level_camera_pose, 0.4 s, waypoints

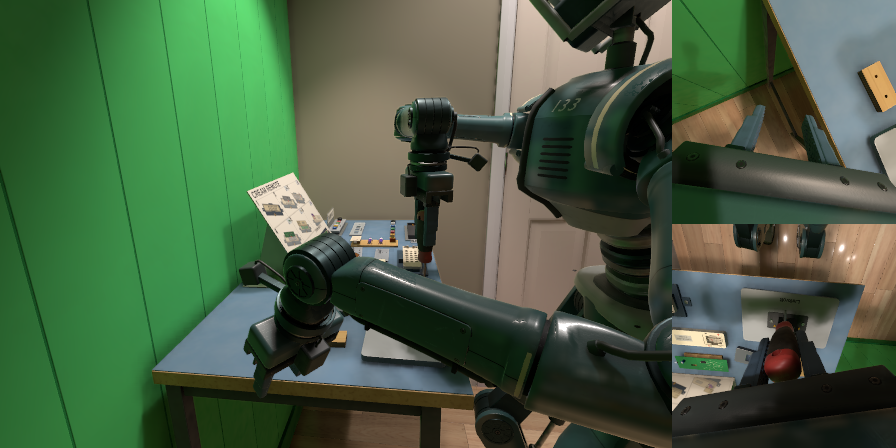R 156 190 633, -1 100 4, 13 4 -99, 32. L -91 318 424, -33 87 35, 72 0 69, 48. Base. Camera 381, -1 25 97, 100 4 0
R539547408499600504513504401032 L477580356467587535572500569048 B500500500

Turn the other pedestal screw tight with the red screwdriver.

R540547414498600504567504426027
